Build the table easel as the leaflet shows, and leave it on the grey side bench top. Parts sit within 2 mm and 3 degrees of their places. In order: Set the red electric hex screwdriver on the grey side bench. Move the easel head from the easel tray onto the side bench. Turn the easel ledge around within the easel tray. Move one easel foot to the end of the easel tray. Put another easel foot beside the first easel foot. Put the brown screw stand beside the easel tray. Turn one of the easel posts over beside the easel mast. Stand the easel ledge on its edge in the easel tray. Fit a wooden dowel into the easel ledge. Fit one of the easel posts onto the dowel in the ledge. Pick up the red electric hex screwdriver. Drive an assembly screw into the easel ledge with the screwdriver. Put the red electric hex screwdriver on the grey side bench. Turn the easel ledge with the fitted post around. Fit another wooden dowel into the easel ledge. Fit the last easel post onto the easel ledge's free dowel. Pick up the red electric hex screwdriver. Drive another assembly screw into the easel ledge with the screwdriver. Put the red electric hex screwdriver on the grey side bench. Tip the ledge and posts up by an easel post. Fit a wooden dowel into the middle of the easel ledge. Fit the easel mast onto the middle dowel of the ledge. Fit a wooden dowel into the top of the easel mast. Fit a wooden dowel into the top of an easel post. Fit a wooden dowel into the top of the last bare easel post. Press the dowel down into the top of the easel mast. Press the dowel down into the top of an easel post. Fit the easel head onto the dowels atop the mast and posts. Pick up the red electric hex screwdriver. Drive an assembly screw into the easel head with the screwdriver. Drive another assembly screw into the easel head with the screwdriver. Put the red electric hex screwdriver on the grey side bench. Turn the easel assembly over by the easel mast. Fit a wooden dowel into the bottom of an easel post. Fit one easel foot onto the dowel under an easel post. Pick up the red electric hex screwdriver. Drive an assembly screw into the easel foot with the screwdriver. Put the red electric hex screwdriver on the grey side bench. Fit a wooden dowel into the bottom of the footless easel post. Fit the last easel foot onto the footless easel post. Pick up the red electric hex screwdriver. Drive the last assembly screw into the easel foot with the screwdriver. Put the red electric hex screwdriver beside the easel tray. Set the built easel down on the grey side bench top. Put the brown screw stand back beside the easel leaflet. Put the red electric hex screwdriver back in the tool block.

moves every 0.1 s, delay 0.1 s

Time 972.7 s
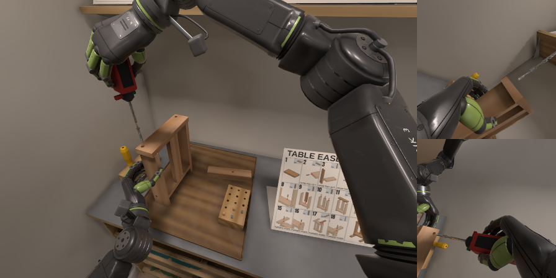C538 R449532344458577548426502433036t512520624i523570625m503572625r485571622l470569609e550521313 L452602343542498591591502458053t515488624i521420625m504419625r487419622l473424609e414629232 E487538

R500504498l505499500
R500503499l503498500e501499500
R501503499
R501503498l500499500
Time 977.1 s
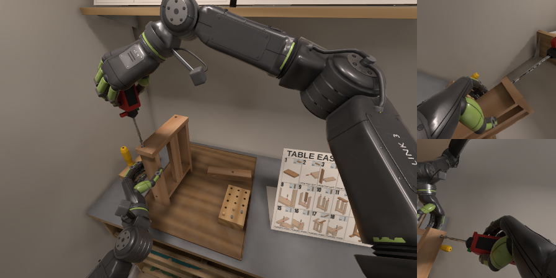C538 R449544344456576548427501432035t509519624i521568625m502571625r485571622l467568610e553527317 L452602344542498591591502458053t515488624i521420625m504419625r487419622l473424609e414629232 E487538

R501507501
hold
R502507501
Rt516561465l499500500
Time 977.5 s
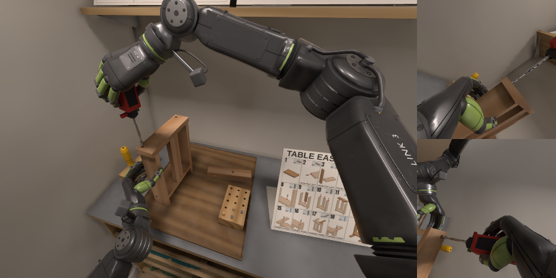C538 R449544344456576548427501432035t508519624i521568625m502571625r485571622l467568610e554527317 L452602344542498591591502458053t515488624i521420625m504419625r487419622l473424609e414629232 E487538

R501507501
R501507501
hold
R502507501
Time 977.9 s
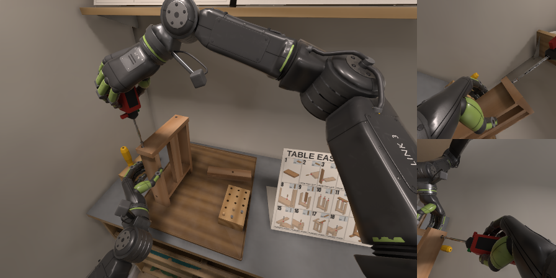C538 R449545344456576548427501431036t508519624i521568625m502571625r485571622l466568610e554527317 L452602344542498591591502458053t515488624i521420625m504419625r487419622l473424609e413629232 E487538

R502507501
R501507501
R501507501
R501507501
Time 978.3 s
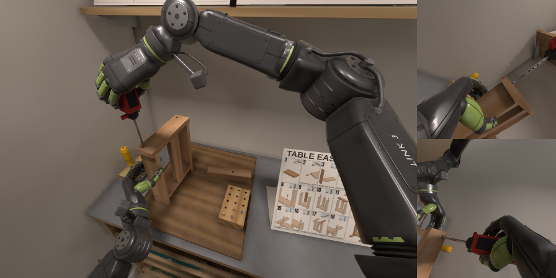C538 R449545343456576548427501431036t508519624i521568625m502571625r485571622l466568610e554528317 L452602344542498591591502458053t514488624i521420625m504419625r487419622l473424609e413629232 E487538

hold
R502507502
hold
R502507501
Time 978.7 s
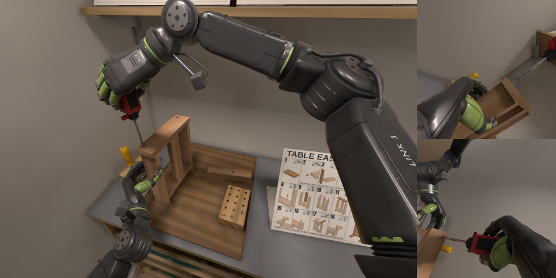C538 R449546344456576547428501431036t508519624i521568625m502571625r485571622l466569610e554528317 L452602344542498591591502458053t514488624i521420625m504419625r487419622l473424609e413629232 E487538

R501507501
hold
R501507502
Rt518562465l499499500
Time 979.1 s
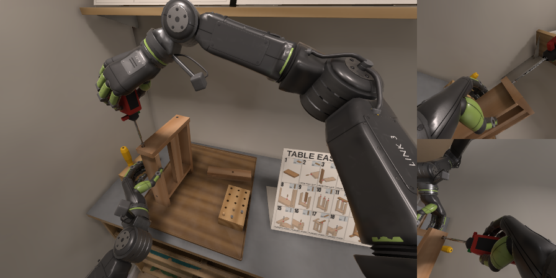C538 R449546344456576547428501431036t507519624i521567625m502571625r485571622l466569610e554528317 L452602344543498590590501457053t514488624i521420625m504419625r487419622l473424609e413629232 E487538

R502507501
R502507501
hold
R501507501
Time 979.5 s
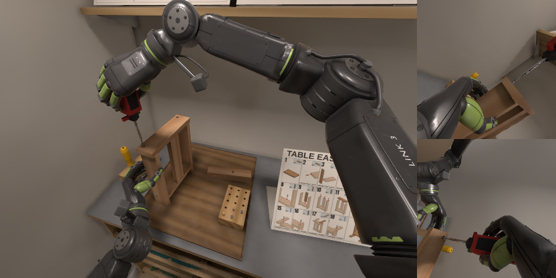C538 R449546343456576547428501431036t508519624i521567625m502571625r485571622l465568610e554529317 L452602344543498590590501457053t514488624i521420625m504419625r487419622l473424609e413629232 E487538

R501507501
R501507501
hold
R501507502
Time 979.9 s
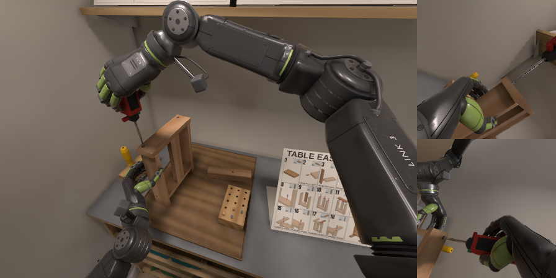C538 R449547343455576547428501431036t507518624i521567624m503571625r485571622l465569610e554529317 L452602344543498590590501457053t514488624i521420625m504419625r487419622l473424609e413629232 E487538

R501507502
R502507501
R502507501
hold
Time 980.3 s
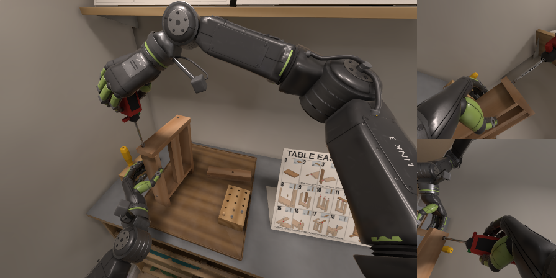C538 R449547343455576547428501431036t507518624i521567624m503571624r485571622l465569610e554529317 L452602344543498590590501457053t514488624i521420625m504419626r487419622l473424609e413629232 E487538

R501508502t519563464i499469486
hold
R501507501500504498500
hold
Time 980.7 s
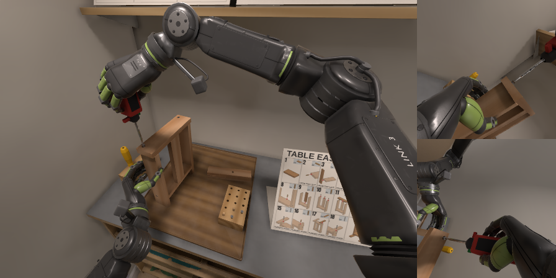C538 R449547343455576547428501431036t507518624i521567624m503571624r485571622l465569610e554529317 L452602344543498590590501457053t514488624i521420625m504419626r487419622l473424609e413629232 E487538

R502507501
R502507502
hold
R501507502
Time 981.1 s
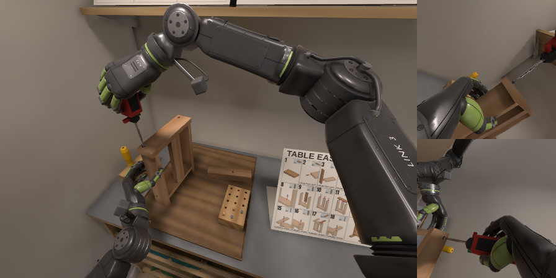C538 R449548344456576548428501431036t507518624i521567624m503571624r485571622l465569610e554529317 L453602344544498590590502456053t514487624i521419625m504419626r487419622l473424609e413629232 E487538

hold
hold
hold
R502506501
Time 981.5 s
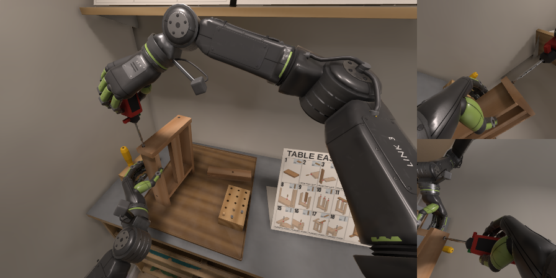C538 R449548344455576547428501431036t507518624i521567624m503571624r485571622l465569610e554529317 L453602344544498590590501456053t514487624i521419625m504419626r487419622l473424609e413629232 E487538

hold
R502506502
R501507502t520563464m501481494
hold
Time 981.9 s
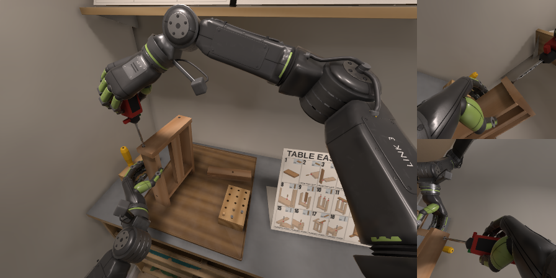C538 R449548343455576547428501431036t507518624i521567624m503571624r485571622l465569610e554530317 L453602344544498590590502456053t514487624i521419625m504419626r487419622l473424609e413629232 E487538

R502507501
R502508501
hold
hold
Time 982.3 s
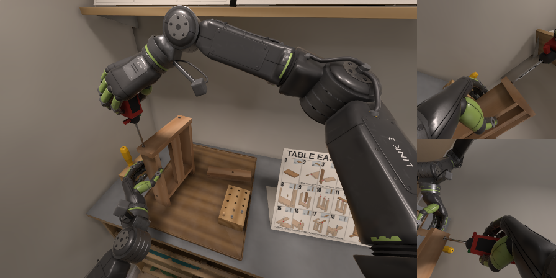C538 R449548343455576547428501430036t507518624i521566624m503571624r485571622l465569610e555530318 L453602344544498590590502456053t514487624i521419625m504419626r487418622l473424609e412629232 E487538

R501508502
hold
hold
hold
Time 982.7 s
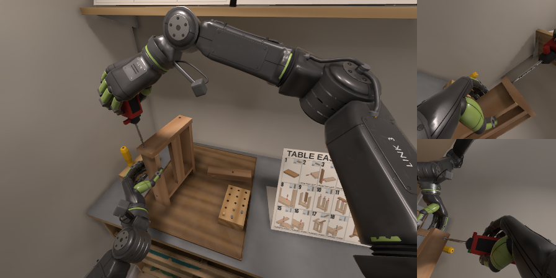C538 R449549343455576548428501431036t507518624i521566624m503571624r485571622l465569610e555530318 L453602344544498590590502456053t514487624i521419625m504419626r487418622l473424609e412629232 E487538

R502508502
hold
Rt521564463i498470487l501499500
hold
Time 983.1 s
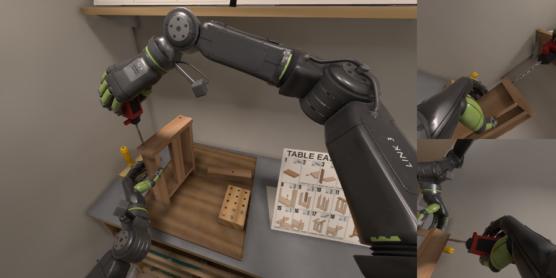C538 R449549343455576547428501430036t507517624i523566624m503571624r485570622l465569610e555530318 L453602344544498590590502456053t514487624i521419625m504419626r487418622l473424609e412629232 E487538

Ri497472488r501493498
Ri496473489r501493498l500498499 Lt507445477i499532492m501520495r500507499l500501500
Li499528491m501526493r500506499l500506500
R498507499t517563464i496470487 Li500530491m500521495r500505500
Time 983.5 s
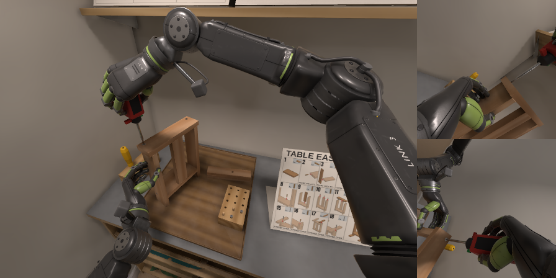C538 R449549345457575549426502432036t511518624i522568625m502571625r485569621l466567609e554530318 L452602343542499591591502458038t514477623i520426625m504422625r488429620l473426609e413629232 E487538

R498504499i498468485 Li500530490r500505500
R498501499
Lr500504499
R500502498
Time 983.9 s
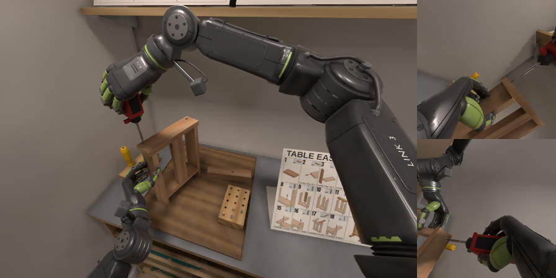C538 R449549345458576549426503433036t512519624i522568625m502571625r485569621l466567609e554529317 L452602343542499591591502458038t515478623i521426626m504423626r488433620l473430609e413629232 E487538

R501502498498499500500t515562464l501500500
R501502498498497500500 Lr500503500
R500502499499495500500t514562465l507498500
R500502498499495500500
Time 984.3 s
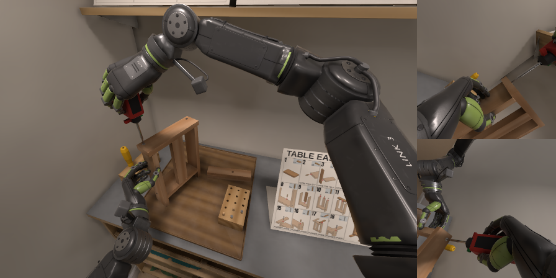C538 R449548345456576548429503429036t513519624i522569625m502571625r485569621l469567609e553530318 L452602343542499591591502458038t515478624i522426626m504423626r488436620l473430609e413629232 E487538

Rl503497500
R500502498498499501500l498497500
hold
Rl497500500
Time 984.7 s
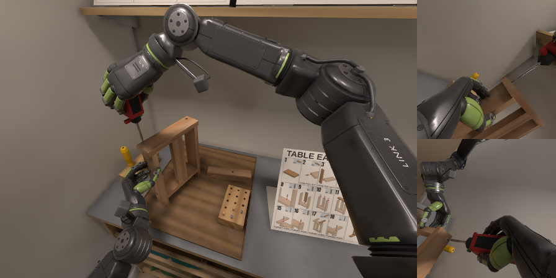C538 R449548345455576547431503428036t513519624i522568625m502571625r485569621l470565609e553531318 L452602343542499591591502458038t515478624i522426626m504423626r488436620l473430609e413629232 E487538

Rl497503500
Rt513560468i498468486l497503500
R499497497498501500500t512556473i498471488m501483494r501495499
R499492498t511553476i498473489m501484494l499500500
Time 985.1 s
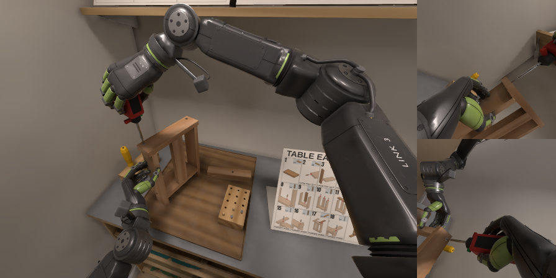C538 R449548345456577547430504428036t514519624i520569625m502571625r485569622l466568609e553530318 L452602343542499591591502458038t515478624i522426626m504423626r488437620l473430609e413629232 E487538

R499486498t510550479m501485495r501496499l506498500
R500480496t509549480
R501484496t503545482i501471490m502486495l505498500
R501489498t498543483l501497500
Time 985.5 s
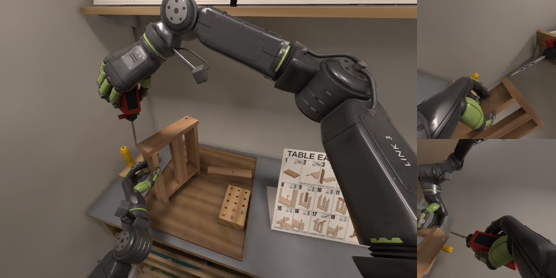C538 R449543344456577546430503428035t521521624i521572626m501571625r485567621l472566609e552528317 L452602343542499591591502458038t515478624i522426626m504423626r488437620l473430609e413629232 E487538

R501494500i499471490 Lt505453478i498531489
R501497500500500501500t498544483i497474491l500499500
Rt499544483l502501500
hold
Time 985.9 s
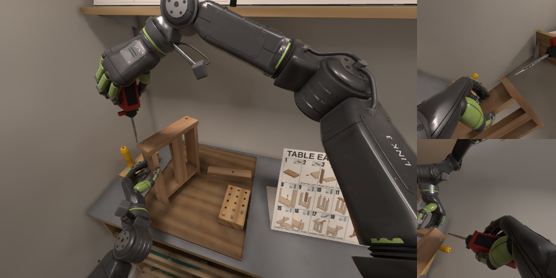C538 R449542344455577546430502428036t518520625i522571626m502571625r485568622l473564609e552528317 L452602343542499591591502458038t514478623i520426626m503424626r488437620l473430609e413629232 E487538

Rt498544483l502500500
Rl501498499
L501499499500500500500
Rt499544483l500499500
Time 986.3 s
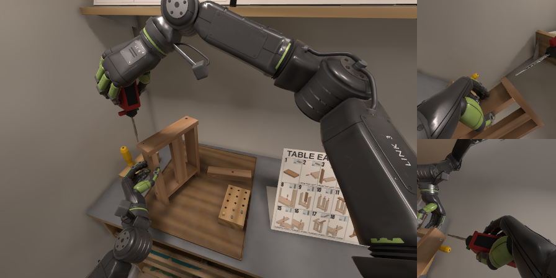C538 R449542344455577546430502428036t516520625i522571625m502571625r485569622l473565609e552528317 L452602343542499591591502458038t513477623i520426626m503424626r488437620l473430609e413629232 E487538

hold
hold
L501499499500500500500
Rt499544483i499475492l500498499
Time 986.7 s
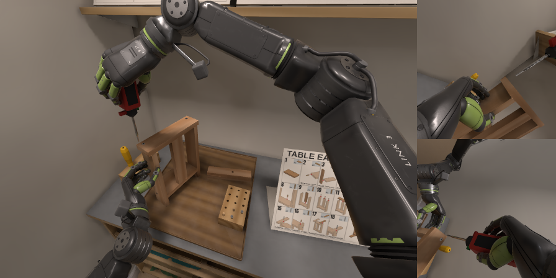C538 R449542344455577546430502428036t515520625i522570625m502571625r485569622l472566609e552528317 L452602343542499591591503458038t513477623i520426626m503424626r488437620l473430609e413629232 E487538

hold
hold
Ri498477493l500498500 Lt506456481i500530490m502518495r500500501
Lt502477494i500515497m501509498
